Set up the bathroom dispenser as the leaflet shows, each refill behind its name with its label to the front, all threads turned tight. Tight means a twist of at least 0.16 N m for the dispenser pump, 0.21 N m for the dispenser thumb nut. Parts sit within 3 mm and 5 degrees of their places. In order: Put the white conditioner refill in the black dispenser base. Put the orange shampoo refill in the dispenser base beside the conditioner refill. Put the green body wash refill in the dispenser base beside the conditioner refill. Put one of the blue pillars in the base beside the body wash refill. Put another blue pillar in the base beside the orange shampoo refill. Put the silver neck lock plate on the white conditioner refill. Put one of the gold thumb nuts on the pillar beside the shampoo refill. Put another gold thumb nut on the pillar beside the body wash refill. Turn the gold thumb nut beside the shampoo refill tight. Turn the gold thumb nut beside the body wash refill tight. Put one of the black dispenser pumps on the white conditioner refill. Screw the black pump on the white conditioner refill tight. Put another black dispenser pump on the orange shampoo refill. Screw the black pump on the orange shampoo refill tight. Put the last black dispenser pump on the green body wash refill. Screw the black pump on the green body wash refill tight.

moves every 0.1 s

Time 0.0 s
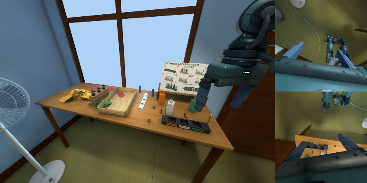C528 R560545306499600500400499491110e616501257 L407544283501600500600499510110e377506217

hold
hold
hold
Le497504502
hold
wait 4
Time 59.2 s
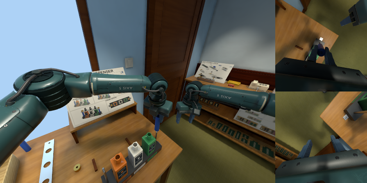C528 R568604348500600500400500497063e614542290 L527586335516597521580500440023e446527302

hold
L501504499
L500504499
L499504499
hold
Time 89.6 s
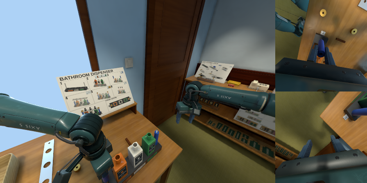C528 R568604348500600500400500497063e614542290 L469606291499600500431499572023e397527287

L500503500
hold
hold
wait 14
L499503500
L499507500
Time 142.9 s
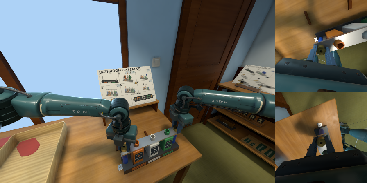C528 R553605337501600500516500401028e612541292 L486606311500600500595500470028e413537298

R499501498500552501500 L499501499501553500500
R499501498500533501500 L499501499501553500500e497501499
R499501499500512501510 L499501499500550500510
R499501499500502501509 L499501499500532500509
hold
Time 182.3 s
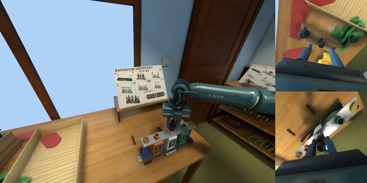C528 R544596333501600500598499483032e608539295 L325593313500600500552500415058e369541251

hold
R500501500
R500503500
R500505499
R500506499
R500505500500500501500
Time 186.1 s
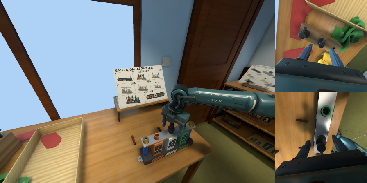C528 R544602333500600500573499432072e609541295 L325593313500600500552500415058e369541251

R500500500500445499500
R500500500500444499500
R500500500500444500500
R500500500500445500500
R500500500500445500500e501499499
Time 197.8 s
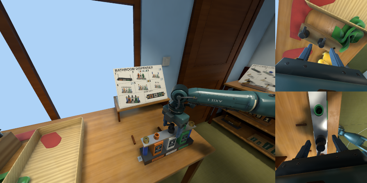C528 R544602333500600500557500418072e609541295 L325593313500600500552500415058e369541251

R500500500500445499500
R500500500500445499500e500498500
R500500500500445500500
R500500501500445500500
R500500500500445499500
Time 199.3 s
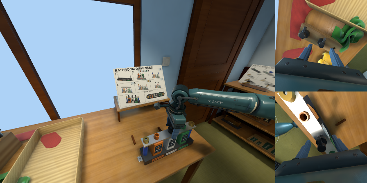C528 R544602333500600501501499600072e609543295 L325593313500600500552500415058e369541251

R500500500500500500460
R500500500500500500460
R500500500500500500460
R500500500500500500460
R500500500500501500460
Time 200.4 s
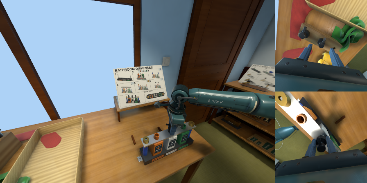C528 R544602333500600501522499597032e609542295 L325593313500600500552500415058e369541251

R500500500500554500500
R500500500500555500500
R500500500501555500500
R500500500501555500500
R500500500501555501500e501497499
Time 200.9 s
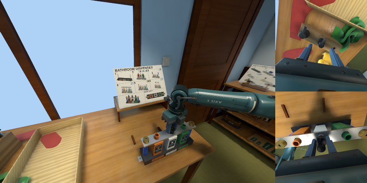C528 R544602333501600500594499533032e609542295 L325593313500600500552500415058e369541251

R500500500500555501500
R500500500500555500500
R499500500500556500500
R500500500501556500500e500499500
R500500500501555501500
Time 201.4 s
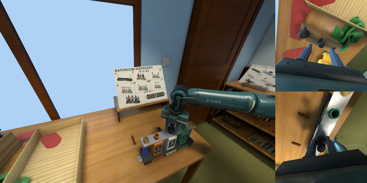C528 R544602333501600500578499437032e608542295 L325593313500600500552500415058e369541251

R500501500501555501500
R500501500500555501500e499497500
R499501500500555501500
R499500500501551500540
R500500500501533500500
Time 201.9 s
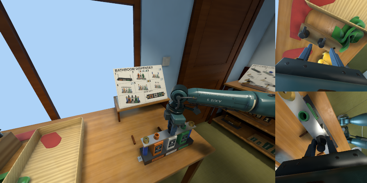C528 R544602333501600499494499400038e608540295 L325593313500600500552500415058e369541251

hold
hold
hold
hold
hold
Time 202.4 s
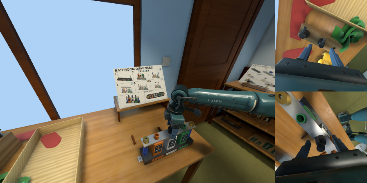C528 R544602333500600500490500401072e609541295 L325593313500600500552500415058e369541251

hold
R500500500500497500500
R500500500500479500500
R500500500499458500500
R500500500499448500500e500499500
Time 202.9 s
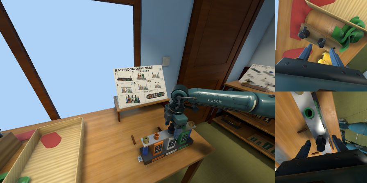C528 R544602333500600499530499405072e609541295 L325593313500600500552500415058e369541251

R500500500500447500500
R500500500500447499500
R500500500500447499500
R500500501500447500500
R500500500500447500500e501498499
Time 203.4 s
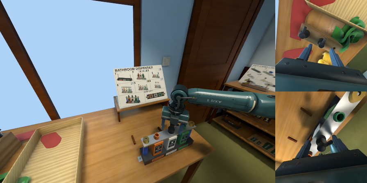C528 R544602333501600500596499471072e609542295 L325593313500600500552500415058e369541251

R500500500500447500500
R500500500500447500500
R500501500500447499500
R500500500500447499500
R500500500500446500500
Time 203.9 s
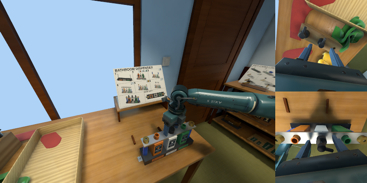C528 R544602333501600501577499563072e609542295 L325593313500600500552500415058e369541251

R500500500499446500500e501498499
R500500500500447500500
R499499501500447500500
R500500500500447499500
R500501500500451499500
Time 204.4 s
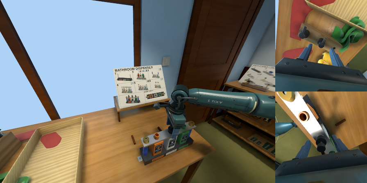C528 R544602333500600501491499600072e609542295 L325592313500600500552500415058e369541251

R500500500500469500500
R500500500500488500500
hold
R500500500500500500460
R500500500499500500460
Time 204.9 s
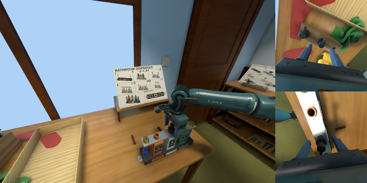C528 R544602333500600501472499596068e609543295 L325592313500600500552500415058e369541251

R500500500500500500460
R500500500500500500460
R500500500500501500460
R500500500500501500460
R500500500500500500464
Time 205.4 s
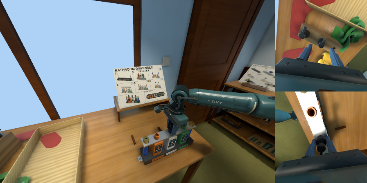C528 R544602333500600501473499596032e609543295 L325592313500600500552500415058e369541251

hold
hold
hold
R500500500500522500500e500496500
R500500500500544500500
R500500500500552501500
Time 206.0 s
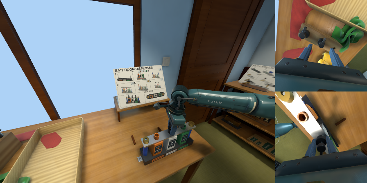C528 R544603333500600501513499599032e609542295 L325593313500600500552500415058e369541251

R500500500500553501500
R500500500500553500500
R499500500501553500500e500497500
R499500500501553501500
R500500500501554501500
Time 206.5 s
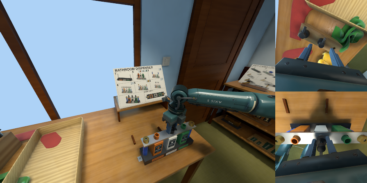C528 R544602333501600500589499545032e609542295 L325592313500600500552500415058e369541251

R500500500500554501500
R500500500500553501500e501497499
R499500500500553500500
R499500500501554500500
R500500500501554501500
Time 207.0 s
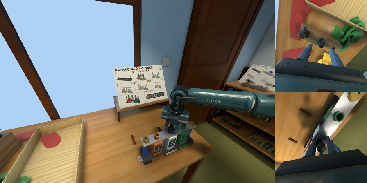C528 R544602333501600500587499451032e608541296 L325592313500600500552500415058e369541251

R500500500501553501500
R500501500500553501500e501497499
R499501500500553500500
R499500500501554500500
R499500500501550500540
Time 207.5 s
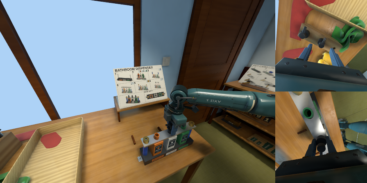C528 R544603333501600499508499400032e608541296 L325593313500600500552500415058e369541251

R500500500501532501500
hold
hold
R500500500500500500500
hold
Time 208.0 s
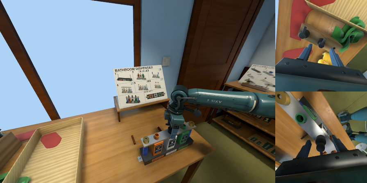C528 R544603333500600500489500401072e609541295 L325593313500600500552500415058e369541251

hold
hold
R500500500500496500500
R500500500500479500500
R500500500500460500500
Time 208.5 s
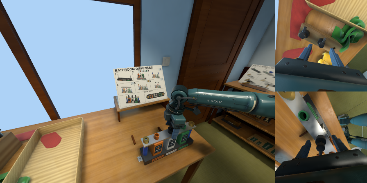C528 R544603333500600500510500400072e609541295 L325593313500600500552500415058e369541251

R500501500500450499500e500498500
R500501500500448499500
R500500500499448499500
R500499500499449500500
R500500500500449500500
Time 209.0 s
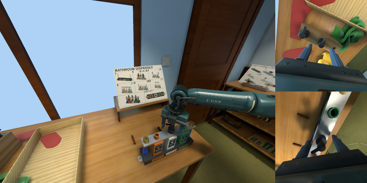C528 R544603333501600499586499450072e608541296 L325592313500600500552500415058e369541251

R501500500500448500500e501499499
R501500500500448500500
R500500501500448500500
R500501500500449499500
R500500500500449499500
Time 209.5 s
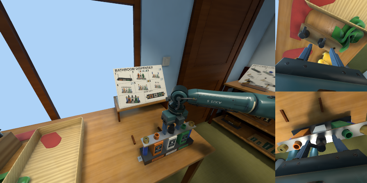C528 R544603333501600500591499541072e609542295 L325593313500600500552500415058e369541251

R499500500500448500500e500499500
R500500500500448500500
R500500500500448500500
R500500500500452500500
R500500500500470500500
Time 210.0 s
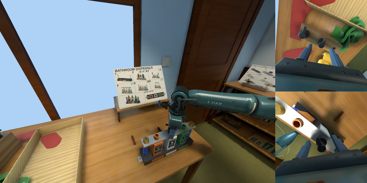C528 R544603333500600501525499597072e609543295 L325593313500600500552500415058e369541251

R500500500500489500500
hold
R500500500500500500460
R500500500500500500460
R500500500500500500460
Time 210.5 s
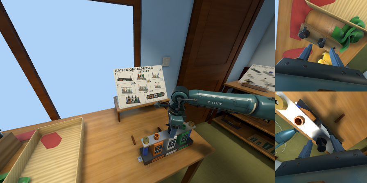C528 R544603333500600501521499598056e609543295 L325593313500600500552500415058e369541251

R500500500500500500460
R500500500500500500460
R500500500500500500460
R500500500500500500467
hold
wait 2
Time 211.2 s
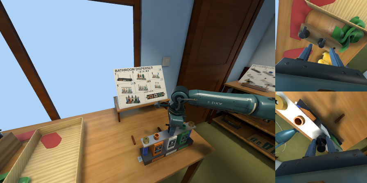C528 R544603333500600501521499598032e609543295 L325593313500600500552500415058e369541251

R500500500500521500500
R500500500500542500500e498495501
R500500500500551500500
R500500499500552500500
R500500499500552500500
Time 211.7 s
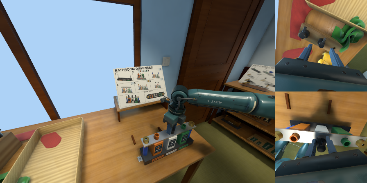C528 R544603333501600501583499556032e609542295 L325593313500600500552500415058e369541251

R499500500500551500500
R499500500500552501500
R499500500500552501500e500498500
R500500500500552501500
R499500500500551501500
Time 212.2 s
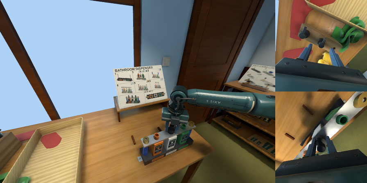C528 R544603333501600500594499465032e608542296 L325593313500600500552500415058e369541251

R499500500500552501500
R499500499501552501500e499497500
R500500500501552501500
R500500500500552501500
R500501500500552501500
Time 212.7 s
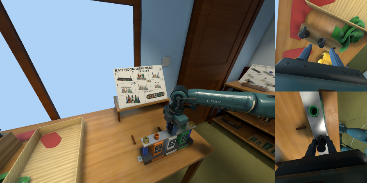C528 R544603333500600499526499403032e608541295 L325593313500600500552500415058e369541251

R499500500500548500540
R499500500501530500500
R500500500501511500500
R501501500500502500500
hold
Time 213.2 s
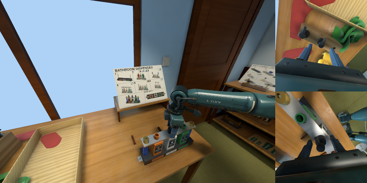C528 R544603333500600499489499401066e608542295 L325593313500600500552500415058e369541251

hold
hold
hold
R500500500500496500500
R500500500500479500500e501497499
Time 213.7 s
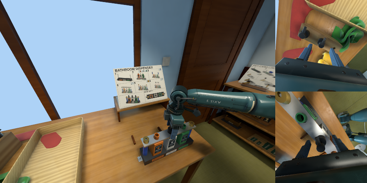C528 R544603333500600499495499400072e608542295 L325593313500600500552500415058e369541251

R500500500500460500500
R500499500500450500500
R500499500500448500500
R500500500500449500500
R500501500500449499500e499499501
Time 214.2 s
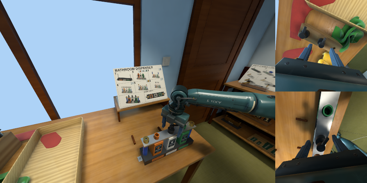C528 R544603333500600500575500434072e609542295 L325592313500600500552500415058e369541251

R500500500500448499500
R500500501500448500500
R500500500500448500500
R500500500500449500500
R500500500500448499500e500499500
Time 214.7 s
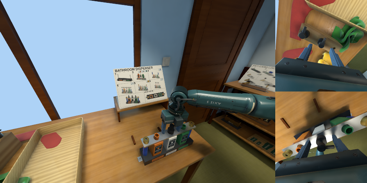C528 R544604333500600500597500523072e609543295 L325593313500600500552500415058e369541251

R500500500500448499500
R500500500500449500500
R500500500499452500500
R500500500500469500500
hold
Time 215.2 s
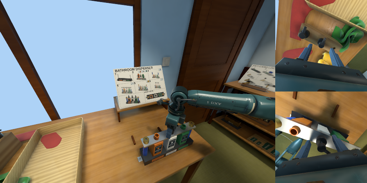C528 R544604333500600501555499583072e609543295 L325593313500600500552500415058e369541251

hold
R500500500500500500460
R500500500500500500460
R500500500500500500460
R500500500500500500460
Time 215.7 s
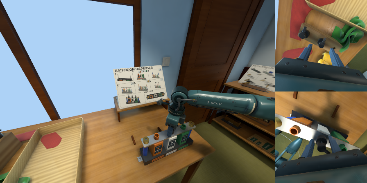C528 R544604333500600501555499584044e609544295 L325593313500600500552500415058e369541251

R500500500500500500460
R500500500500500500461
hold
R500500500
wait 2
R500500500500520500500e498496501
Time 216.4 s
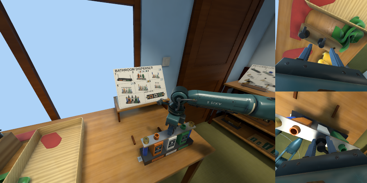C528 R544604333500600501557499582032e609543295 L325593313500600500552500415058e369541251

R500500500500539500500
R500500500500547500500
R500500500500546500500
R499500500500540500500
R499500500500534500500
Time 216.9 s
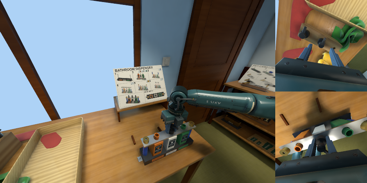C528 R544604333501600500598499517032e608543296 L325593313500600500552500415058e369541251

R499500500500529501500e501497499
R499500500500525501500
R499500500500522501500
R499500500500520501500
R499500500500517500500
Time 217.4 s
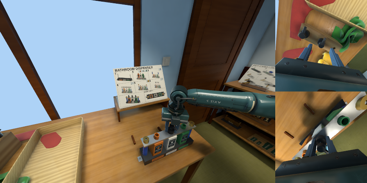C528 R544603333501600500597499476032e608542296 L325592313500600500552500415058e369541251

R500500500500514500500
R500500500500508500500
hold
hold
R500500500500501500512
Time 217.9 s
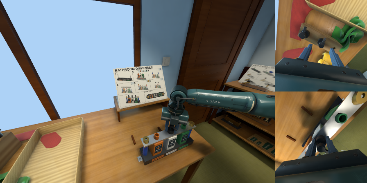C528 R544603333501600500595499467032e608542296 L325592313500600500552500415058e369541251

hold
hold
hold
hold
hold
L500510500500498501500
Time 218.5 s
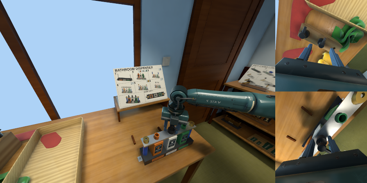C528 R544603333501600500594499467044e608542296 L325593313500600500552500415058e369541251

L501521500500497501500
L501530499
L500531500
L500524500
L500514501
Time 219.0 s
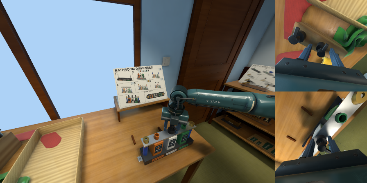C528 R544603333501600500594499467044e608542296 L326607313500600500554500416058e368545250

L500506500
L500502500
hold
L500500500500500500460
L500500500500500500460
